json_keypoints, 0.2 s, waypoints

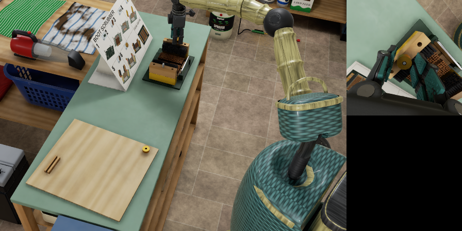R 907 -459 124, -1 0 -100, -75 67 0, 40. Camera -99 867 1417, 40 -53 -75, -76 -65 5
{"arm": {"points": [907.9, -459.3, 243.8, 929.6, -479.3, 123.7, 884.9, -439.4, 124.0]}}

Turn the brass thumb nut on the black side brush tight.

{"arm": {"points": [907.5, -458.2, 242.7, 936.6, -454.3, 122.6, 877.2, -463.0, 122.9]}}
